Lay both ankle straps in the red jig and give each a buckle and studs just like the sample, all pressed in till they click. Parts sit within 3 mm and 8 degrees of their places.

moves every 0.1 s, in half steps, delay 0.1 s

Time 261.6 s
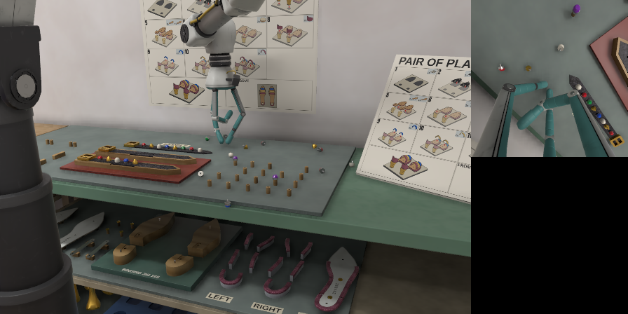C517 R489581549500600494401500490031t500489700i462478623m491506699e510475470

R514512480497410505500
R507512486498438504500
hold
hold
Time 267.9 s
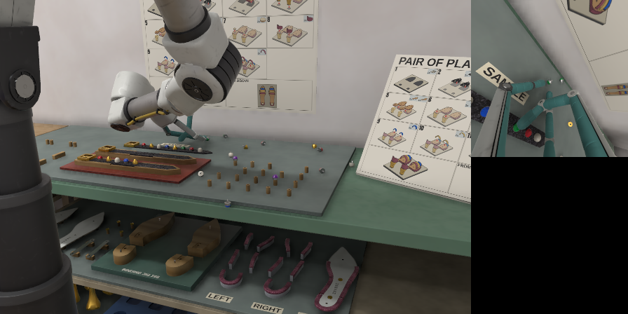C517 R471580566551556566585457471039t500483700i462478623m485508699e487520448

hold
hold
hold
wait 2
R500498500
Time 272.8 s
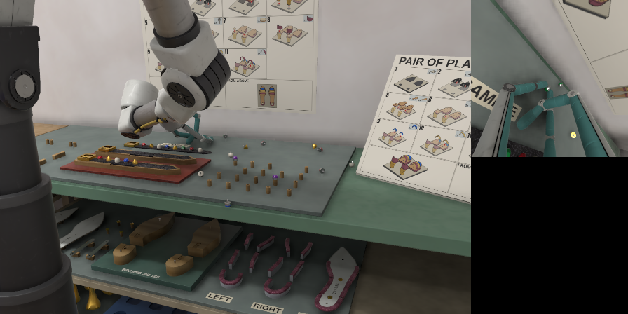C517 R475583572551553568585458468033t500488700i462478623m489508700e481523447

R489464463484506548500
R482460445470508572500e556500467
R476458431458514586500e551494478
R470462421447518590500e538488494
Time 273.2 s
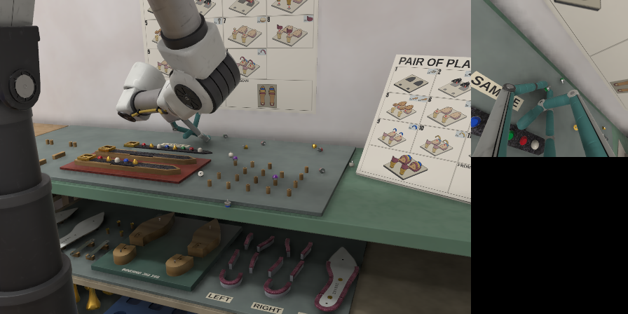C517 R474580567540568562591474469033t500488700i462478623m489508700e487523443

R460470412442524583500e514490507
R453476404442528574500e497496510
R448482392449534564500e486510491
R446486383458538555500e481526466
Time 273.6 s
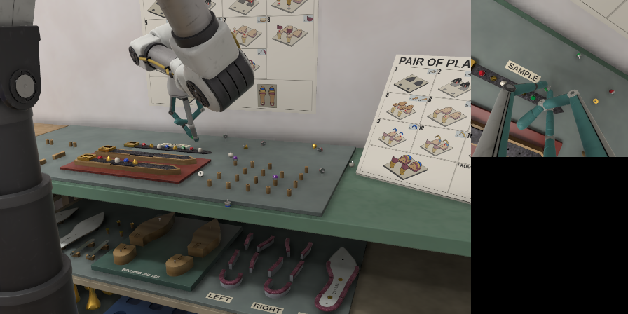C517 R467577552508593535591507460033t500488700i462478623m489507700e491522442

R448490374469538554500e483542430
R450496374479538561500e486552400
R459502378482536574500
R465506385481532584500
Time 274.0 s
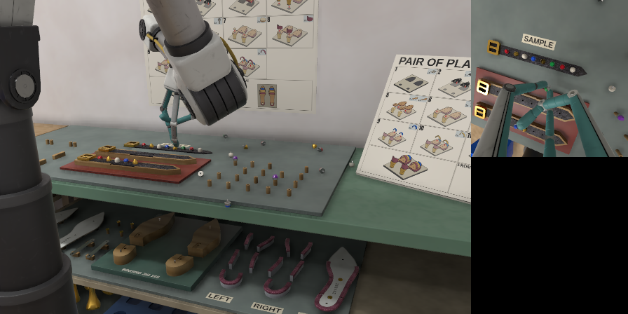C517 R457576532482597517576525440033t500488700i462478623m489507700e488528432

R471510395476526595500
R473516405472522600500
R474520416466516597500
R475520428464512587500
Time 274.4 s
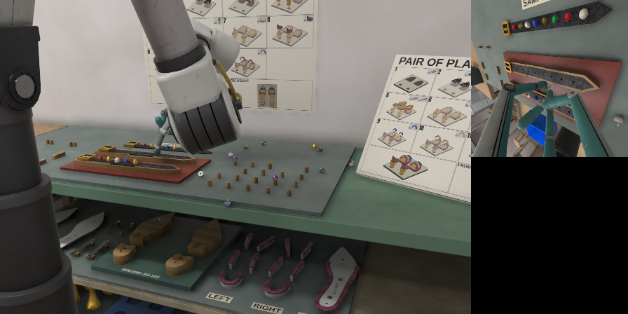C517 R450576514440579512546546424033t500488700i462478623m489507700e486535415

R479518447470508566500
R483518463477504542500
R488512479
hold
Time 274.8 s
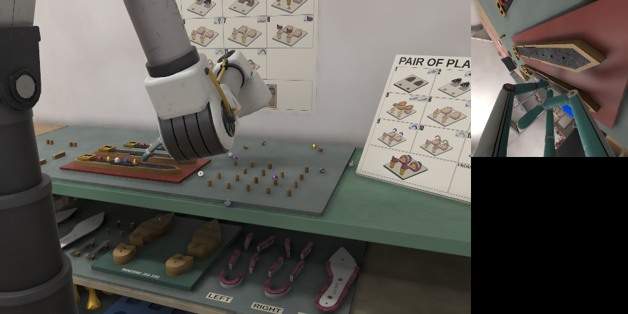C517 R445578503414550505522546414033t500488700i462478623m489507700e483536411

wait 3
R498498499
hold
R498500499
hold
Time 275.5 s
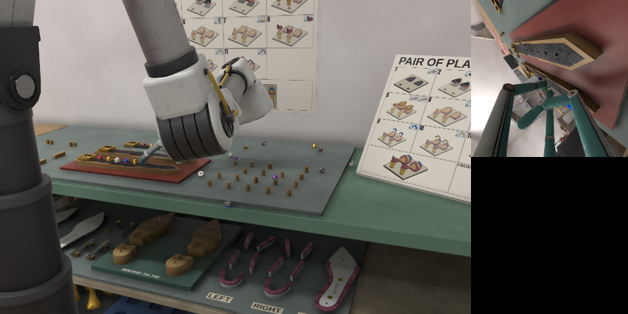C517 R444579502412547503521544413033t500488700i462478623m489507700e483536411

hold
R498500499
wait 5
R498500499499500502500
R498502499
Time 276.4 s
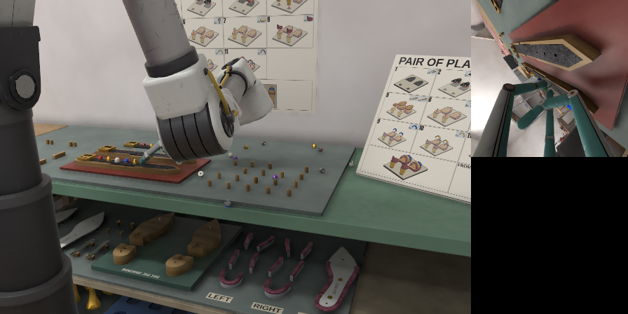C517 R444579502412547503521544413033t500488700i462478623m489507700e483536411

R498504499
R496504498
R496504498
R498504499
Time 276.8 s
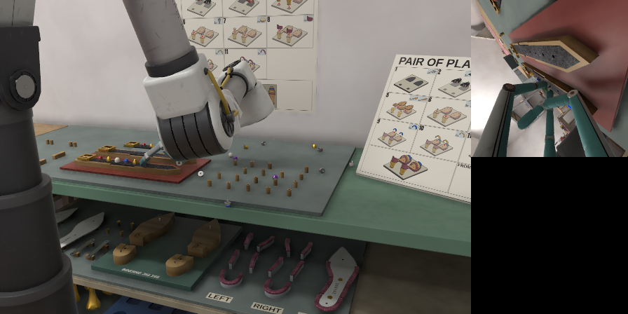C517 R444580502412547503520544413033t500488700i462478623m489507700e483536411

R498504499
hold
hold
hold
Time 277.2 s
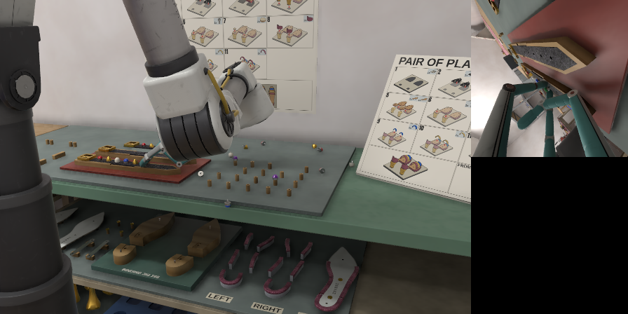C517 R444581502412546503520544413033t500488700i462478623m488507700e483536411

hold
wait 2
Rt500498499m497502500
hold
hold
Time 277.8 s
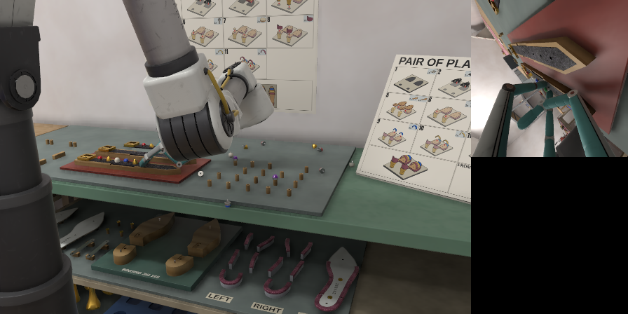C517 R444581502412547503520544413035t500487699i462478623m487508700e483536411

Rt500497500
Rt500496501m501500500
Rt500496501m500499500
Rm500500499
Rt500499500
hold
Rm499500500
Rm499500500
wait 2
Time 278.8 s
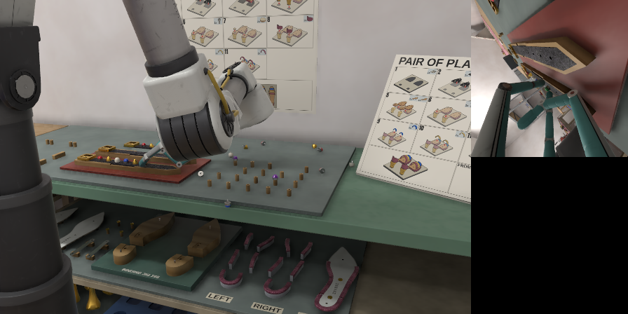C517 R444581502412547503520544413040t500482700i462478623m485509700e483536411

R498486499
R500472500
R505464504509496495500
R515464510520490490500
R537466525543478481500
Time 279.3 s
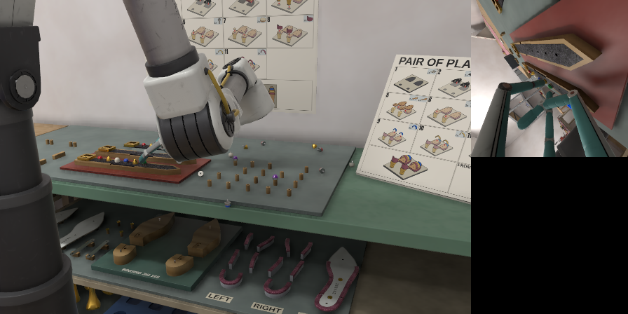C517 R445578502412547503521545413040t500482700i462478623m485509700e484536411

R557468539560468473500
R575472552574460467500
R586476557578454462500
R595482561579450461500
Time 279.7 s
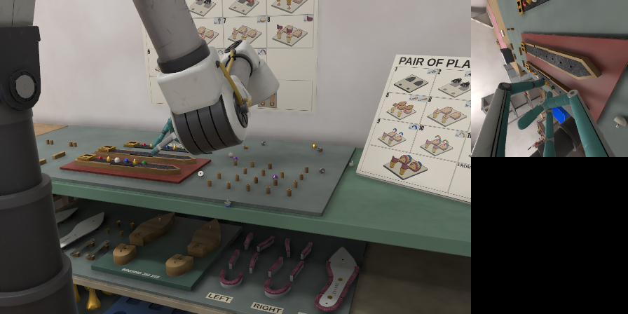C517 R453574508417556505539563433040t500482700i462478623m485509700e490534414

R596486562576446459500
R599488566574444458500
R599490566570442456500
R599492566567440457500
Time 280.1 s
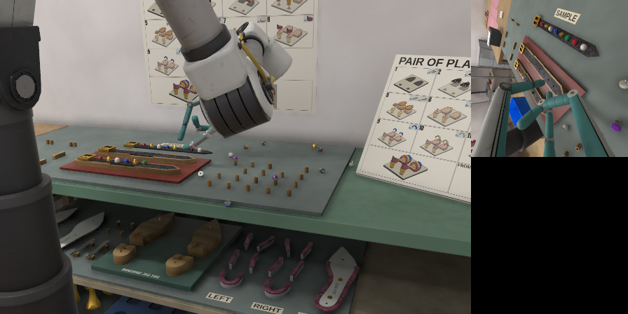C517 R469573518429569510567571478040t500482700i462478623m485509700e500528421

R597494565564438455500
R597496565560436454500
R597498565557434452500
R597500565555432451500
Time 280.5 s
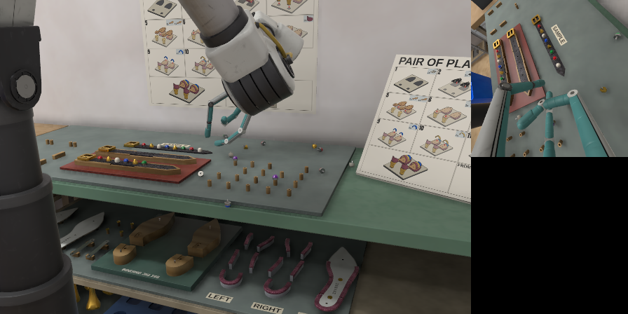C517 R486573530442580516580553527040t500482700i462478623m485509700e508520428

R597502565550430451500
R596504564547428449500
R594506563545426448500
R586508557541430449500
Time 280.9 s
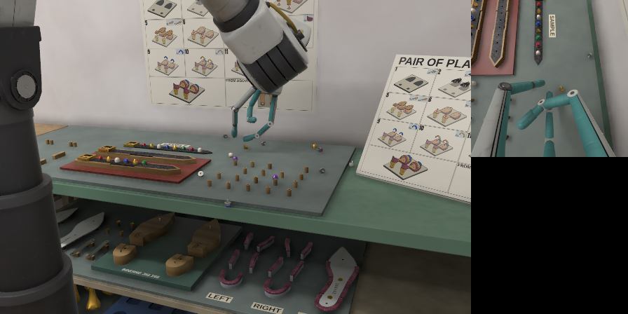C517 R502574541457588521571519568040t500482700i462478623m485509700e514512435

R574512549534436452500
R554514535525450463500
R535516524515466474500
R518510513
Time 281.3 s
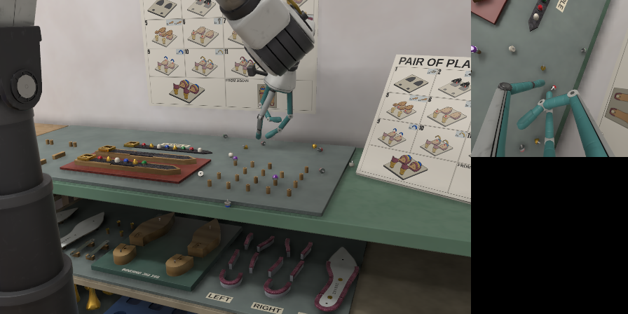C517 R516576550472592526542487590040t500482700i462478623m485509700e516507441

hold
hold
hold
hold
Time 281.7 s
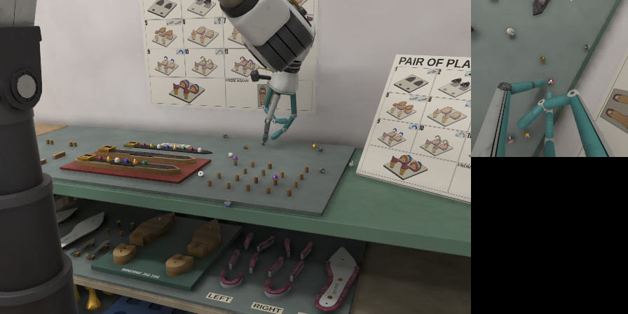C517 R519578552475593527534482592040t500482700i462478623m485509700e516506442

hold
hold
R496496498
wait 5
R487504509503502499500
R478512518
R475520519503504499500
R481522515
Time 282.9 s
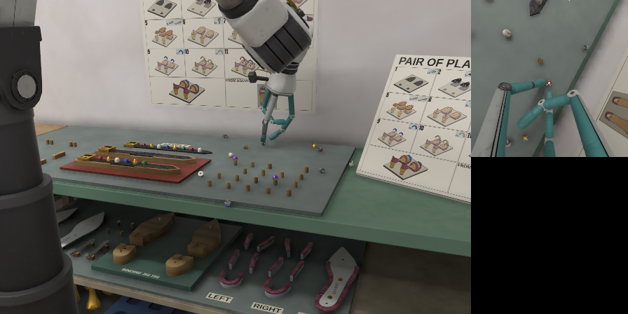C517 R517579554475593528535481592040t500482700i462478623m485509700e515506443

R489520508
R494514504
R496506500
hold
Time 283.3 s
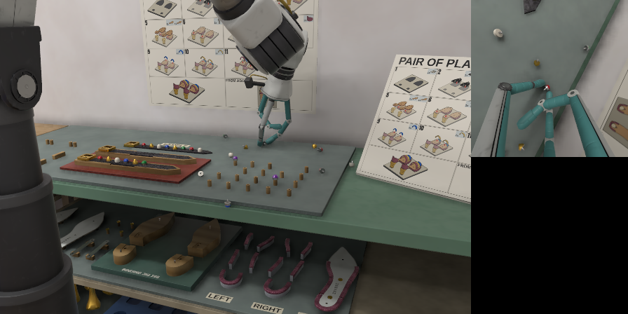C517 R516583555476593529536481591040t500482700i462478623m485509700e513507444

hold
Rt500503500m502499501
Rt500502501
Rm503499500
Rt500503500m504498499
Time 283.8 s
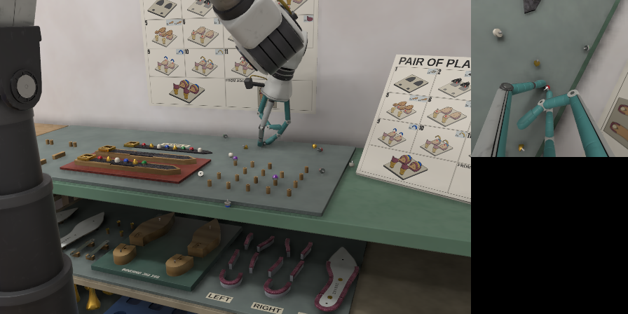C517 R516583555476593529536481591038t500484700i462478623m486508700e512507445

Rt500504499m504498499
Rt500505499m503498500
R498498499t500505499m503498500
Rt500505499m503496500
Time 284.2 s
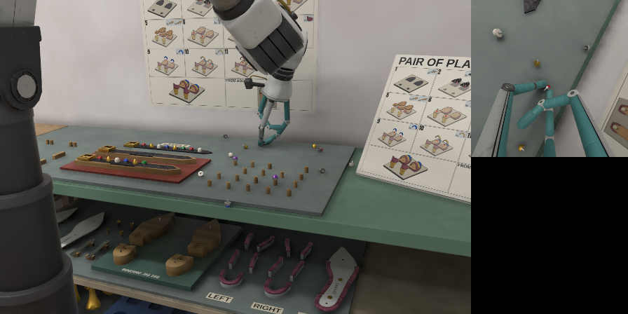C517 R516583555476593529536481591034t500488700i462478623m489507700e512507445

Rm503495499
Rt500504499m503494499
hold
hold
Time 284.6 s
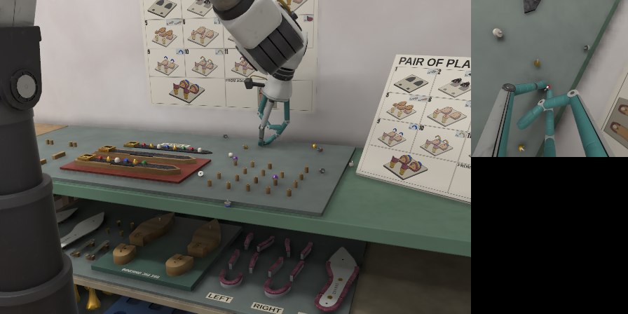C517 R516583555476593529536481591033t500489700i462478623m489507701e512507445

R496490498m502495499
R496482498
R495470497500498500500
R491460496500494500500
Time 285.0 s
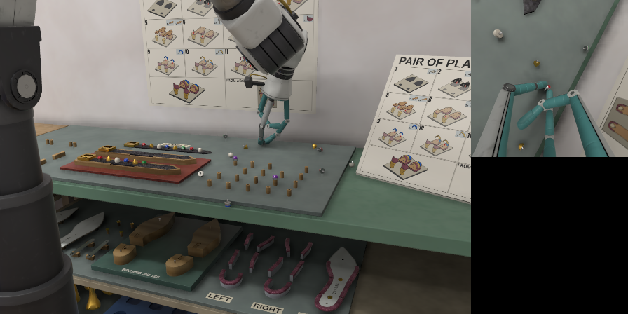C517 R516582555476593529536481591033t500489700i462478623m488507701e513507444

R475450488498472499500
R455446478495446496500
R433456468495420496500
R422476460496406498500
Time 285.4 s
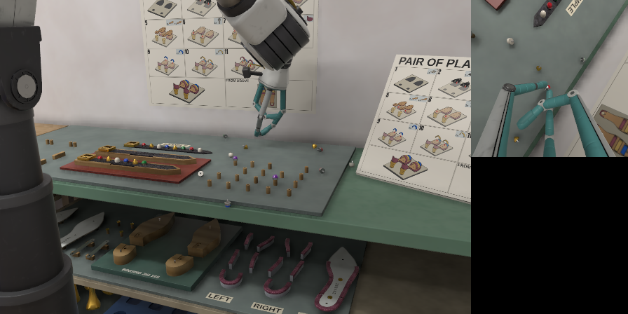C517 R512575553473593524520482596033t500489700i462478623m488507701e515505444

R415496456498400504500
R415514454498402508500
R424530459500414509500
R437540465502432510500
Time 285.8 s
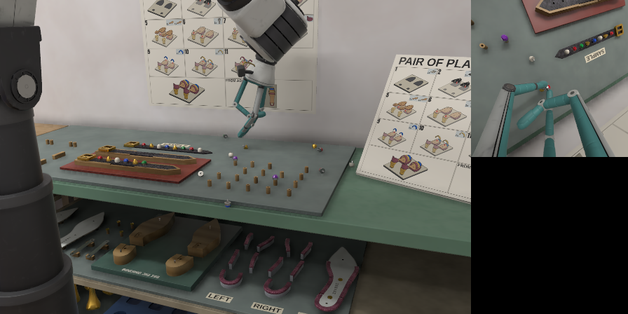C517 R498574545463593505468482593033t500489700i462478623m488507701e514502449

R454542475503456508500
R472536484
R486524491
hold
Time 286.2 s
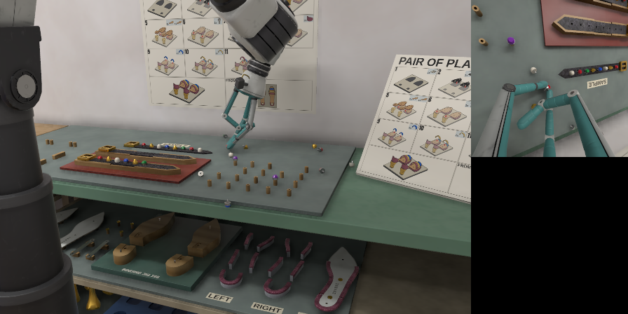C517 R491581541459591497447480582033t500489700i462478623m488507701e511503452

hold
hold
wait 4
R498500499499500502500
R498502499
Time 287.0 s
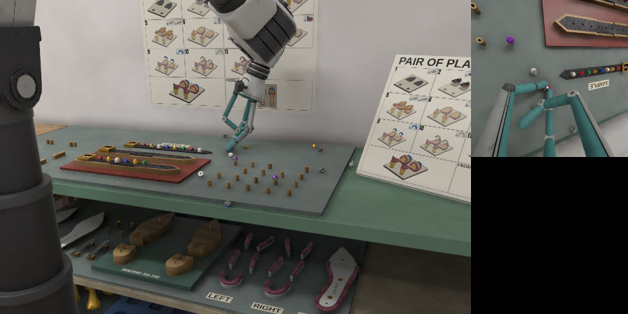C517 R491582540459591497447479582033t500489700i462478623m488507701e510503452

R498504499
R496502500499500502500
R496500498
hold
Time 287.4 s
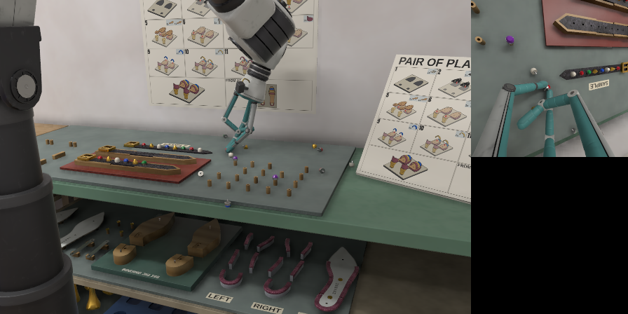C517 R491583540458591496447479582033t500489700i462478623m488507701e509503452

hold
Rt500498499m497502500
hold
Rt500498499
Rt500497500m497502501
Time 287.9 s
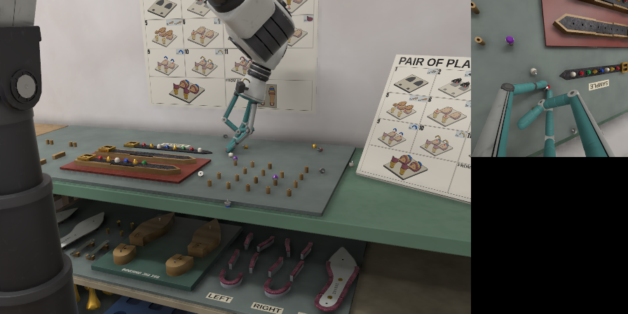C517 R491583540458591496447479582035t500487699i462478623m488507700e509503453

Rt500496500m496502501
Rt500496501
hold
hold
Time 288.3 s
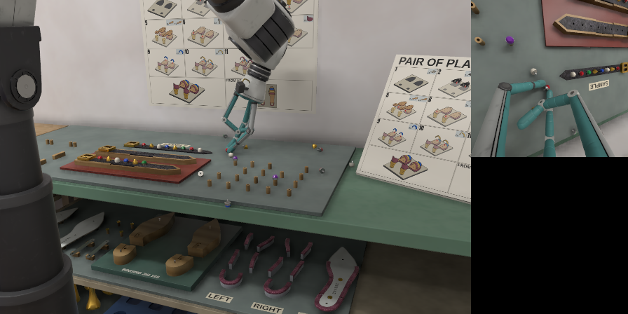C517 R491583540458591496447479582038t500483699i462478623m488507700e509503453

hold
R498486499t500499501m498500501
R498474499501496498500m499500501
R496470498510480494500
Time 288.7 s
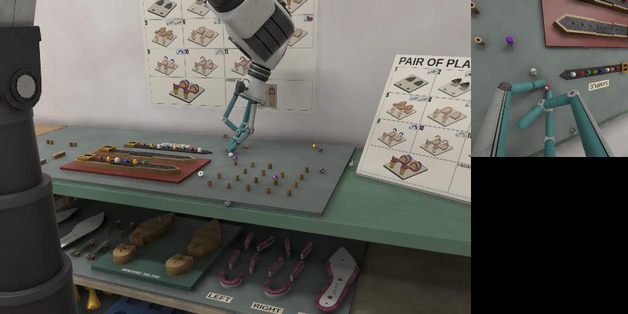C517 R491583540458591496447479582039t500482700i462478623m486508701e509503453

R494472499519456489500t500501499m500500499e518486495
R490478497531428482500m499501499
R487480498538404476500
R487486496538390472500
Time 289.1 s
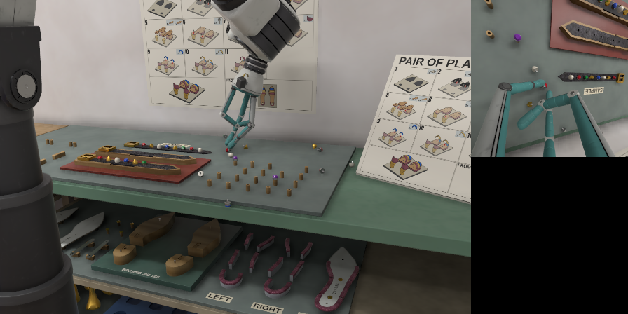C517 R491579540463593496432476569039t500482700i462478623m485508700e512502451

R484488497536382471500m500500499
R484490497530378470500
R484492497526376470500
R484492497519374469500
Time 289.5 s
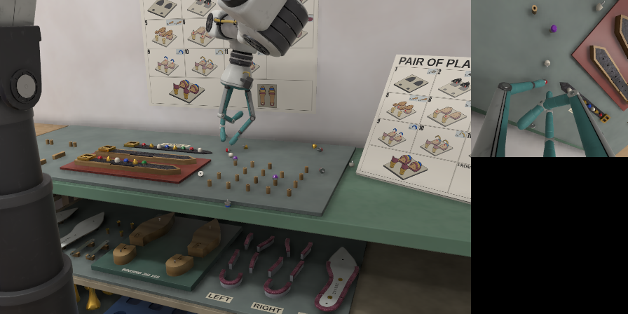C517 R490577540480598498402480510040t500482699i462478623m485508699e515500450

R484494497513374469500
R486496497507374468500
R486496497503374466500
R484498497496376467500
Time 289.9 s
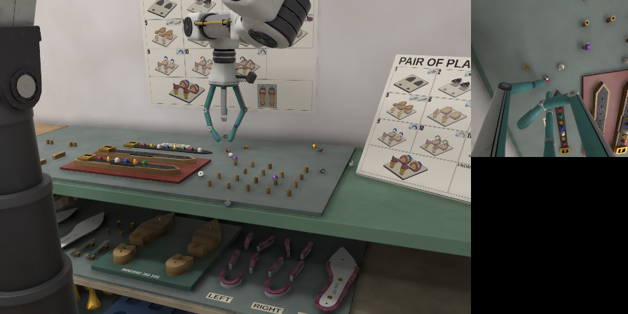C517 R489577540498600500418498443040t500482699i462478623m485508699e516497452

R484498497491376464500
R484498497483376465500
R485500499479376465500
R486500497473378465500
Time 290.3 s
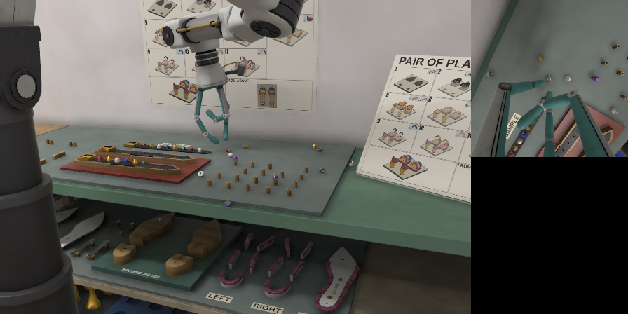C517 R488577540517599502474506404040t500482699i462478623m485508699e515492456

R487504498468382465500
R488506497469398467500
R490508497473418473500
R494504499482448482500
